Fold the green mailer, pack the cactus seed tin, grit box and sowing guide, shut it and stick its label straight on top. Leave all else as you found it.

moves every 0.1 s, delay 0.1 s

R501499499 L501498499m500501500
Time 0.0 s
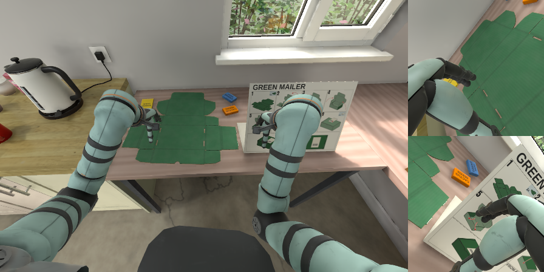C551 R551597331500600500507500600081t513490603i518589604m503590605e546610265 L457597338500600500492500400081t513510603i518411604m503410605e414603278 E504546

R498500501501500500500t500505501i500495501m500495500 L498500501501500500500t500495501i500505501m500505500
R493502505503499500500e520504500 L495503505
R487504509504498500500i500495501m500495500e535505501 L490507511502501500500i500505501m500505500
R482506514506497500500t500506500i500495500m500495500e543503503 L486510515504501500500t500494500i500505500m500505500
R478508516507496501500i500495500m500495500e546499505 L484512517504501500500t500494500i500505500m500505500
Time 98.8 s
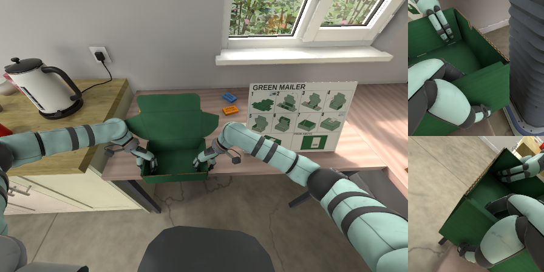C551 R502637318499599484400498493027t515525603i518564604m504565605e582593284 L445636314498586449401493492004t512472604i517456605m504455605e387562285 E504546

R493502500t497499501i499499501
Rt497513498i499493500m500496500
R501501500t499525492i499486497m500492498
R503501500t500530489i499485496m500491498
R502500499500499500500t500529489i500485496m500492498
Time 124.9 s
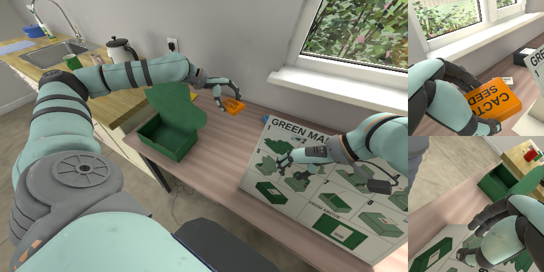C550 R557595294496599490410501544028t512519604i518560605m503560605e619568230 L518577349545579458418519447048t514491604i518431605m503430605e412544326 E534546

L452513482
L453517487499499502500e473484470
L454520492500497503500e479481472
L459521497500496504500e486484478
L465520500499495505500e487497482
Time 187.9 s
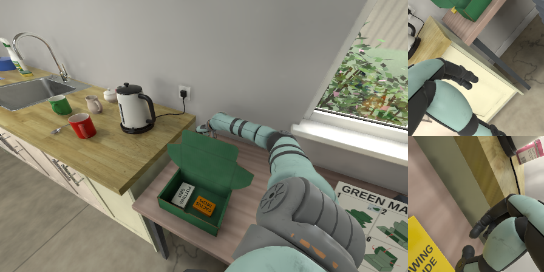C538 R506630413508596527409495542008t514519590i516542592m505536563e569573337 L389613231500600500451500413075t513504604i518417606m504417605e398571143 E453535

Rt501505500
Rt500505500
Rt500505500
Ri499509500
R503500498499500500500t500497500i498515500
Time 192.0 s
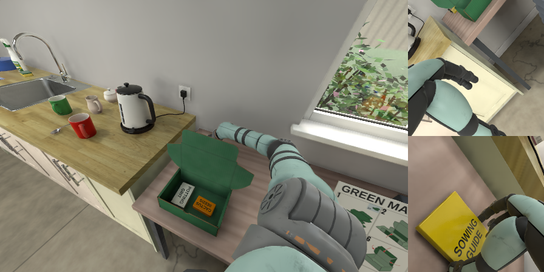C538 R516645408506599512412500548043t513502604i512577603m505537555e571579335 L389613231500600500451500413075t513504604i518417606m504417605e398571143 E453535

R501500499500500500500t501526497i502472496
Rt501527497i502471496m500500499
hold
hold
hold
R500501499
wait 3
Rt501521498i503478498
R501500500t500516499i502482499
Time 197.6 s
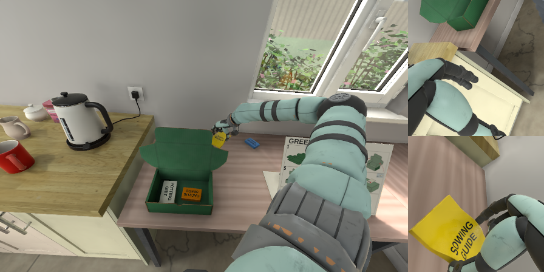C538 R529612395508599511418500557041t513502603i513575603m505537555e588537328 L389613231500600500451500413075t513504604i518417606m504417605e398571143 E453535

B515530441
B513526451
B510521462
B507514473
B503507486
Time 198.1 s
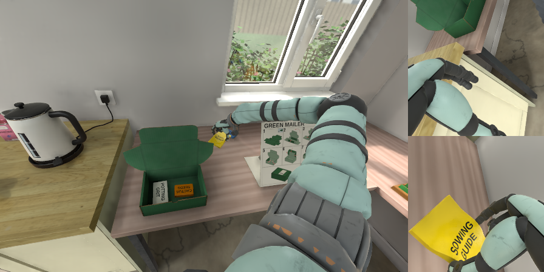C538 R529612395508599511418500557041t513502603i513575603m505537555e588537328 L389613231500600500451500413075t513504604i518417606m504417605e398571143 E453535

Rt499502500
hold
hold
hold
hold
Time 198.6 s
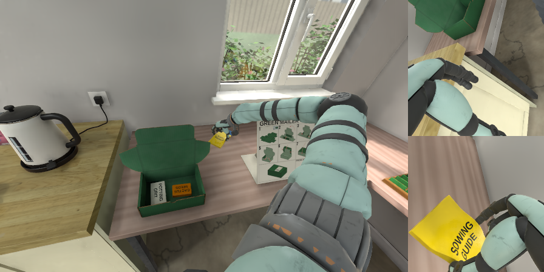C538 R529612395508599511418500557041t513502603i513575603m505537555e587536328 L389613231500600500451500413075t513504604i518417606m504417605e397571143 E453535

Rt500502500
hold
hold
hold
hold
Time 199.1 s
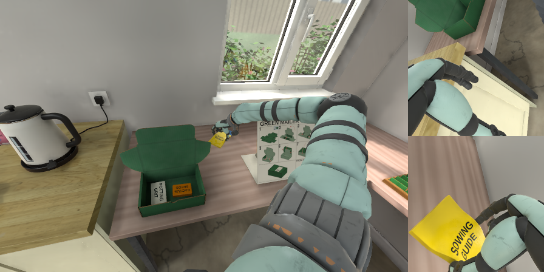C538 R529612395508599511418500557041t513502603i513575603m505537555e588537328 L389613231500600500451500413075t513504604i518417606m504417605e398571143 E453535

Re497495501
Re495492502
hold
Re497495501
hold
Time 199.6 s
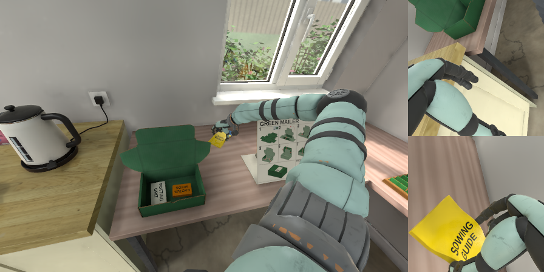C538 R529612395508599511418500557041t513502603i513575603m505537555e586534328 L389613231500600500451500413075t513504604i518417606m504417605e398571143 E453535

R501496498500500499500
R502492495500498496500
R504486491501496492500
R505480485501494488500
R506476481500493485500e499479491
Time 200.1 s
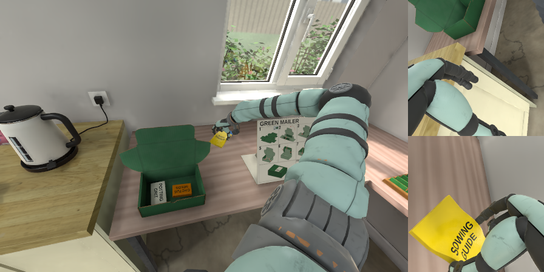C538 R530609393514598512416505555041t513502603i513575603m505537555e585530327 L389613231500600500451500413075t513504604i518417606m504417605e397571143 E453535

R506474479499492484500e500480490
R505473477499491484500t501502500e500482490
R505473475498491484500e500482490
R503474472497490484500e498483490
R500474467496490485500t500502500e498483489
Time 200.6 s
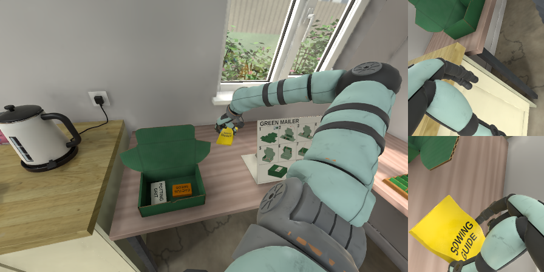C538 R533596382539591516414530541041t513502603i513575603m505537555e585518322 L389613231500600500451500413075t513504604i518417606m504417605e398571143 E453535

R497475463494489487500
R493477460492489490500
R488482458491489493500
R482488458491489496500
R477494459491489500500t499502500
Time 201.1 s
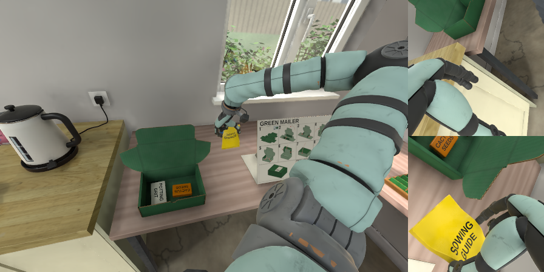C538 R531584362555582517417552519041t514502603i513575603m505537555e584509316 L389613231500600500451500413075t513504604i518417606m504417605e398571143 E453535

R472502463491490505500
R469508467491492508500
R466514472492493510500
R464518477494493512500
R464521481495494514500
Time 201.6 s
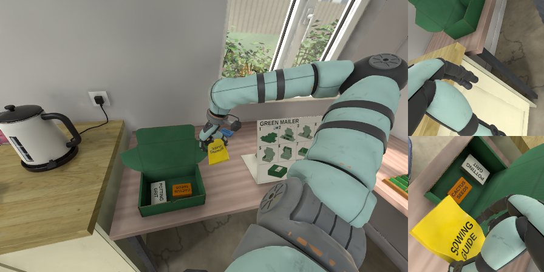C538 R515586344545588514411546497041t513502603i513575603m505537555e584518323 L389613231500600500451500413075t513504604i518417606m504417605e398571143 E453535

R464523485496494514500
R463525488498495514500
R463526490499496514500t500502500
R464527493500496514500
R466529495500496514500
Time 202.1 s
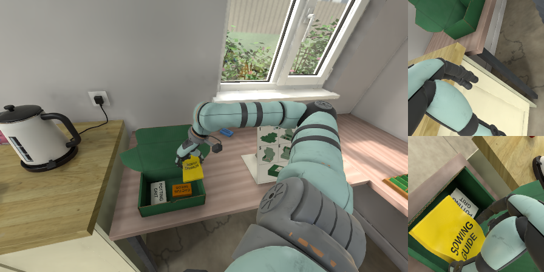C538 R494600336521597512404522486041t513502603i513575603m505537555e580548335 L389613231500600500451500413075t513504604i518417606m504417605e398571143 E453535

R468531497501496514500
R471535499501497512500
R480540500501498508500
R489544501501499505500
R495546501
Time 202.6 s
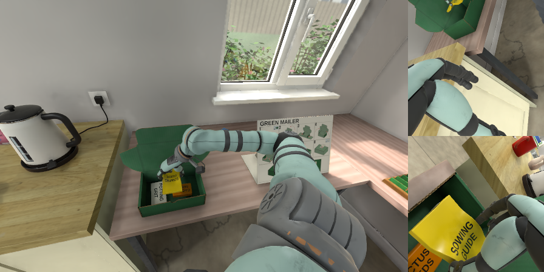C538 R477619335499599513402502479041t513502603i513575603m505537555e573574336 L389613231500600500451500413075t513504604i518417606m504417605e398571143 E453535

R500542501
R502528500
R501514500
R501508500
R501507499
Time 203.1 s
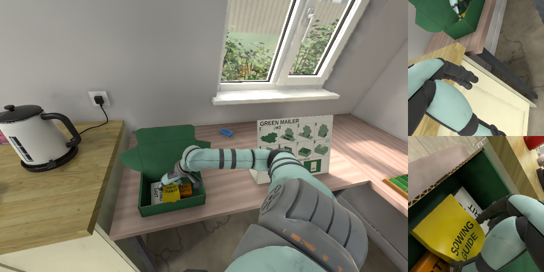C538 R475637336497599514402500479042t513502603i513576603m505537555e571586331 L389613231500600500451500413075t513504604i518417606m504417605e398571143 E453535

hold
Rt499502500i500496500
R501499500t500501500i500499500
Rt502500501i500500501
Rt500499501i500501503
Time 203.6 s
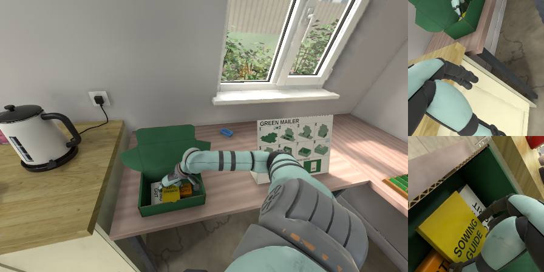C538 R476639336497599514402500479045t513500603i513579603m505537555e571587330 L389613231500600500451500413075t513504604i518417606m504417605e398571143 E453535

Rt500499501i500499503
Rt500498501i500502502
Rt499496500i500505500m500500502
Rt500496500i501506499m500499504
Rt500496500i501506498m500500505
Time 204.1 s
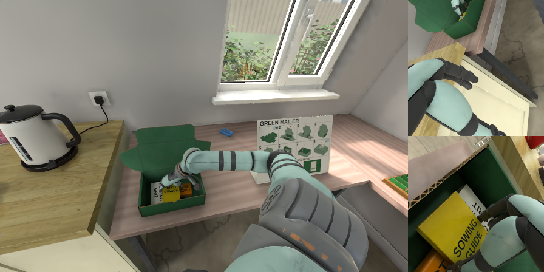C538 R476639336497599514402500479050t513497605i512582606m505537556e571587331 L389613231500600500451500413075t513504604i518417606m504417605e398571143 E453535

Rm500500504
R500497499t500499500i501504499m500500503
R500491499
R501487500
R501491500i499500500
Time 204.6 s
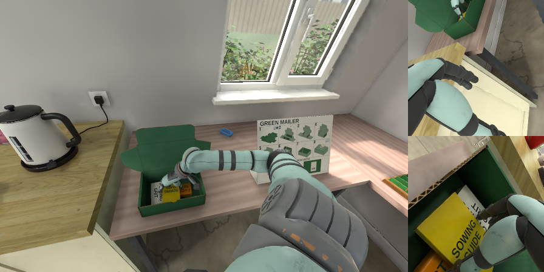C538 R475638336497599514402500479056t513493604i513587605m505537562e571586331 L389613231500600500451500413075t513504604i518417606m504417605e398571143 E453535

Ri499498501
hold
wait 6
Rt500499500i501501500m500500506
Rt500498500i503502500m499507524
Rt500497499i504503500m498529539
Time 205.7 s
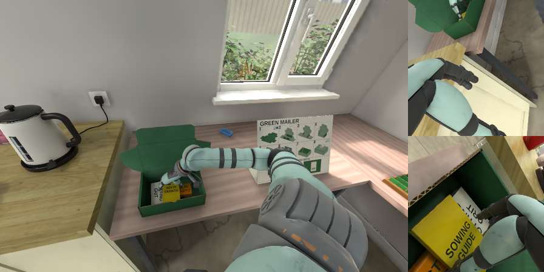C538 R475636336497599514402500479056t513492604i513587605m505536566e571585331 L389613231500600500451500413075t513504604i518417606m504417605e398571143 E453535

Ri504502499m499549534
Rm499545518
Ri501501500m500524504
Rm500511500
hold
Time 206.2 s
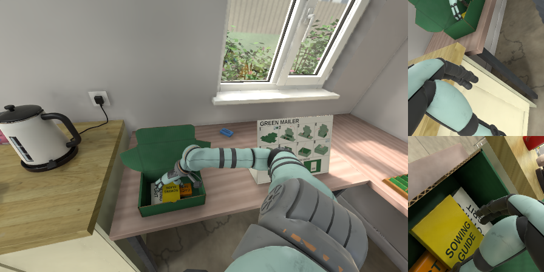C538 R475636336497599514402500479081t513490603i518590604m504586605e571585331 L389613231500600500451500413075t513504604i518417606m504417605e398571143 E453535

hold
R502489498 L506499494
R502477495 L512499489
R501465493 L519498483
R496457491 L523498478
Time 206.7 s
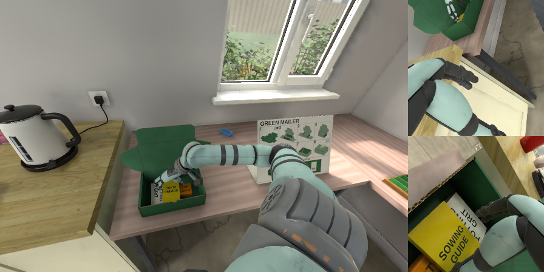C538 R476630334497599514402500479081t513490603i518589604m504589605e572582332 L393613228500600500451500413075t513504604i518417606m504417605e399570140 E453535

R483461491 L520499480
R471470492 L515499486
R470481495e467507509 L507499494
R476489497 L502499498
R487494498
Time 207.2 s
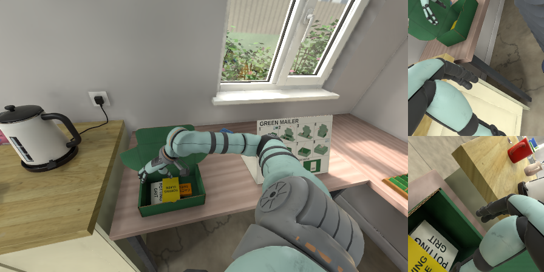C538 R464614331497599514402500479081t513490603i518589604m504590605e561578339 L400613221500600500451500413075t513504604i518417606m504417605e405565132 E453535

hold
hold
hold
hold
hold
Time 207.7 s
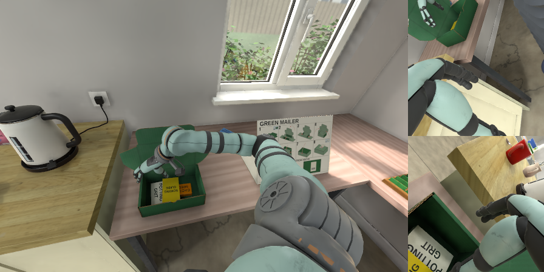C538 R462613331497599514402500479081t513490603i518589604m504590605e557579340 L400613221500600500451500413075t513504604i518417606m504417605e405564132 E453535

R500499500 L500500500
L500500501
R501499500 L500499500
hold
hold
hold
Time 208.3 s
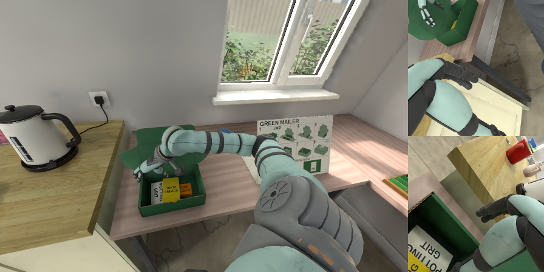C538 R462613331497599514402500479081t513490603i518589604m504590605e557579340 L400613221500600500451500413075t513504604i518417606m504417605e405565132 E453535

B500500497
B500500487
B500501474
B500501461
B500501450
B499501440
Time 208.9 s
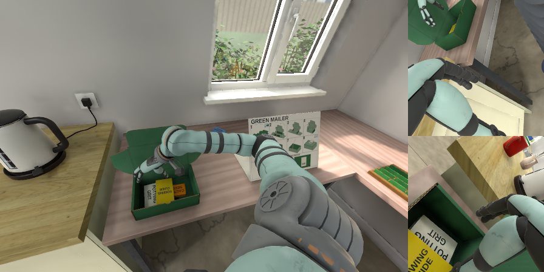C538 R462613331497599514402500479081t513490603i518589604m504590605e558579340 L400614221500600500451500413075t513504604i518417606m504417605e405565132 E453535

B499501433
B500501428
B500501427
B499501428
B499501432
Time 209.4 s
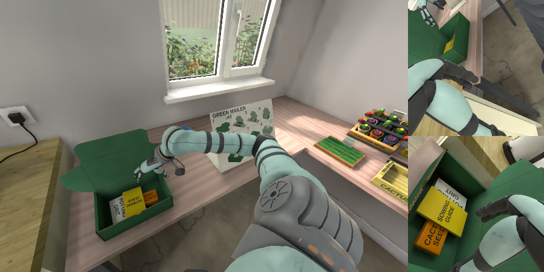C538 R462613331497599514402500479081t513490603i518589604m504590605e557579340 L400613221500600500451500413075t513504604i518417606m504417605e405565132 E453535

B500502438
B500501447
B500501458
B500501471
B500500485
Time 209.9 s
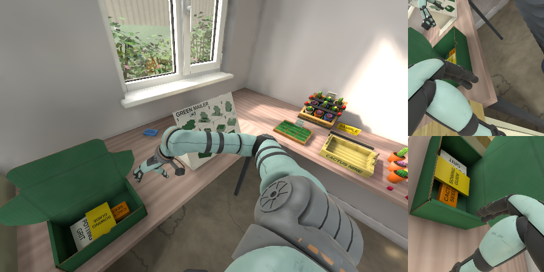C538 R462613331497599514402500479081t513490603i518589604m504590605e557579340 L400613221500600500451500413075t513504604i518417606m504417605e405565132 E453535

hold
hold
hold
hold
E502501
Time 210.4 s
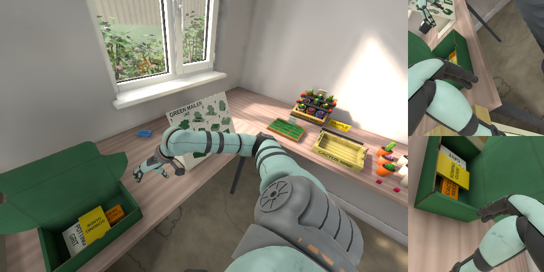C538 R462613331497599514402500479081t513490603i518589604m504590605e557579340 L400613221500600500451500413075t513504604i518417606m504417605e405565132 E453535

E517505
E546513
E580523
E609531
E624536
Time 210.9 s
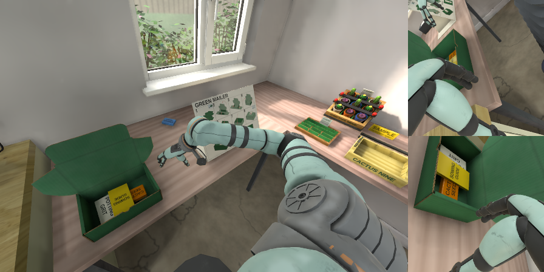C542 R486612338500599514400500501081t513490603i518589604m504590605e581577326 L401612244500600500433500426075t513504604i518417606m504417605e387563156 E466539

E623535
E605530
E573521
hold
hold
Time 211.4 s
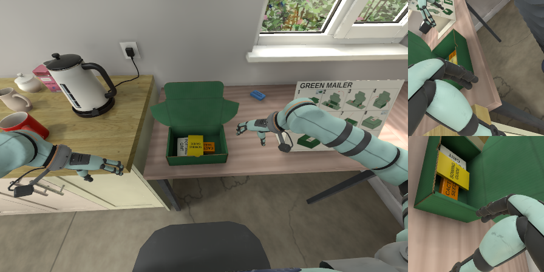C553 R548608332508599512416500555081t513490603i518589604m504590605e622573270 L427608298500600500404500473075t513504604i518417606m504417605e367559231 E498548

hold
hold
hold
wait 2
R498495502500496501500i500499500m500499500 L506494506501503499500i499501500
R496491505501492502500t500502501i500498501m500497500 L513489515501507498500t500498500m500502500
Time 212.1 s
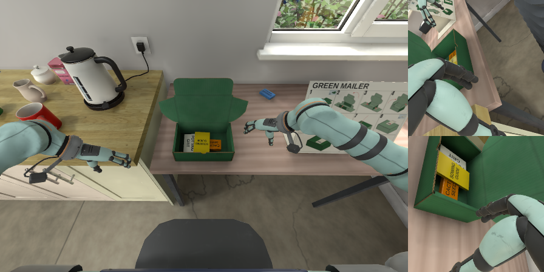C553 R552607330508599512418500557081t513490603i518589604m504590605e623573266 L429608301500600500403500477075t513504604i518417606m504417605e367559236 E500548

R493487508501487502500 L520485526502511497500t500496501m500501500
R491483511501483503500t500504501i500497501 L525481533503514496500t500491501i500503501m500502500
R490482512501482504500t500502501i500496501 L528479535503515495500t499500500i500501500m499500500
R490482511501482504500t500504501i500495501m500499500 L528478535504515495500t500498500i500501500m500501500
R490481510501482503500i500498500m500496500 L528478534504514495500t500501499i500498499m500502500
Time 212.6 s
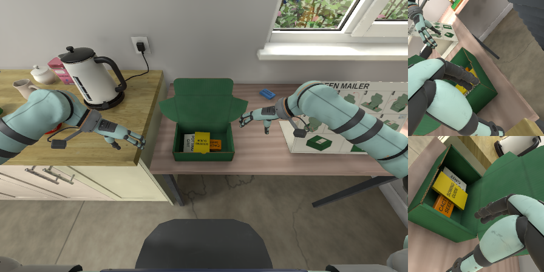C553 R547600336499599514405495531079t513493604i517584606m504587605e620571272 L442599317508600503400508501068t512500605i517419606m503419605e373566256 E500548

R490481511501482503500t500503501i500499500m500498500 L528478534504514495500t500499499i500502499m500504500
R490481511501482503500t500501500 L528478534504515495500m500503500
R490482511501482503500t500503500i500497500m500495500 L528479535504515495500t500499500i500504500m500503500
R490482512501483504500 L528479535504514495500t500496501i500501501m500501500
R490482512501483504500i500497500 L527479535504514495500t500491501i500504501m500503500
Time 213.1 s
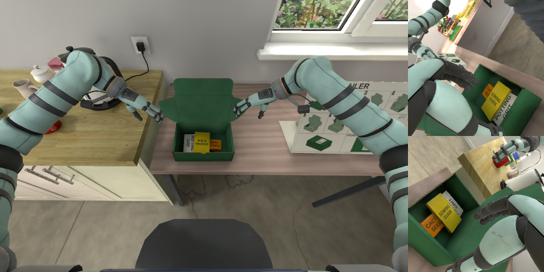C553 R540590343488598513401488497071t513498605i517580606m504582605e612568283 L458588337519598505406516530064t513499604i517422605m503423605e389567282 E500548

R490482512501482503500t500502500i500498500m500497500 L523482538504515495500t500499500i501500500m500501500
R491483512501482503500i500497500m500497500 L519487540504515496500t500497500i500502500m500501500
R492486514501482503500t500502500 L512493534503511496500t500494500i500505500m500503500
R492489516501482503500m500498500 L505497525502507497500t500503500i500501500m500501500
R493492518502483503500t500501500 L500499512502504499500
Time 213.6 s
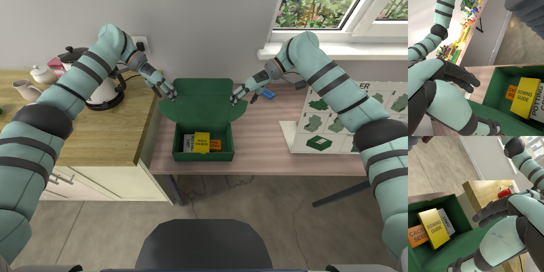C553 R535582350477597508409482463063t513501605i517577606m504577605e600563295 L468581356528596504418522554053t513491605i518426606m503426605e413558302 E500548

R495496519502483503500t500502500i500499500m500499500 L499499502i500498499m500499500
R497498516501486502500 Lm500499500
R498498512501491501500t500498500i500502500
R500499506501495500500t500501500i500499500m500498500
R501499500t500499500i500500499m500499500
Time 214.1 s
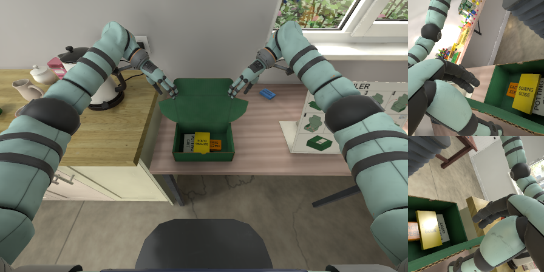C553 R533581359471596503422479441062t513501605i517577606m504576605e583555305 L468581359529596505420521556060t512497605i518425605m503425605e419556304 E500548

Rt500501500i500499500
R501499498500501500500t500499500i500501500
Rt500503500i500498500m500498500
Rt500501499i500499500m500501500
R499498497t500501500m500499500
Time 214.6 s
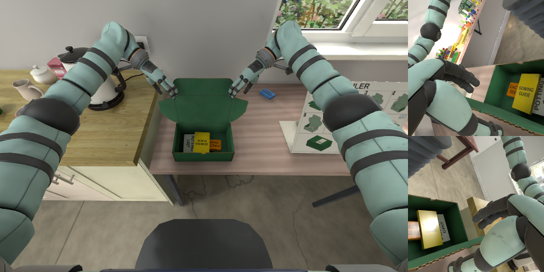C553 R533581360471596503422479441059t513503605i517575605m504574605e581554305 L468581359528596505420521556060t512497605i518425605m503425605e418556304 E500548

Rt500498500m500501500 L500499497
R500498497t499500500
hold
hold
hold
R501506500 L501506500
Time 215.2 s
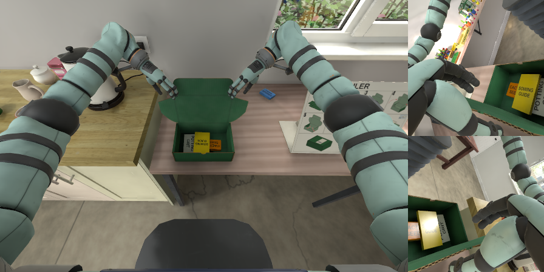C553 R533581359471596503422479441059t512503605i517575606m504575605e582555305 L468581358528596505420521556060t512497605i518425605m503425605e418556304 E500548

R501514502501500500500e489511500 L501514502
R501517501 L501517502501501500500
R501518500500501500500 L501518501
R500518500 L500517500
R500516499t500501500i500498500m500498500 L500516500500499500500t500499500i500503500m500502500
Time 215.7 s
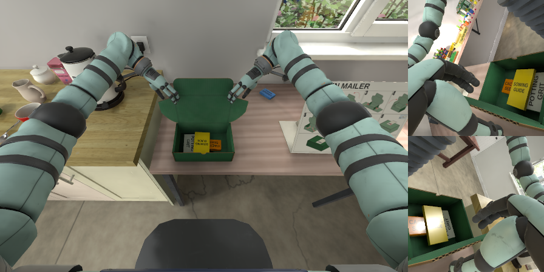C553 R534589360471596504422479441059t512503605i517575606m504575605e579559305 L469589360529596505420521557060t512497605i518425605m503425605e421560304 E500548

R501509498501505500500i500499500m500499500 L500509499500495500500t501500500m500501500
R501502497501510500500t501507500i500496500m500497500 L499502497501490500500t501494500i500506500m500503499
R502499496501512500500t500503500m500496500 L498499496501488500500t500497500i500503501m500504500
R501498496500513500500t500503500i500496500m500495500 L499498496500488500500t500497499i500505500m500505500
R501498496500513501500t500503500i501496500m500495500 L499498497500489499500t500497499i500503500m500505500
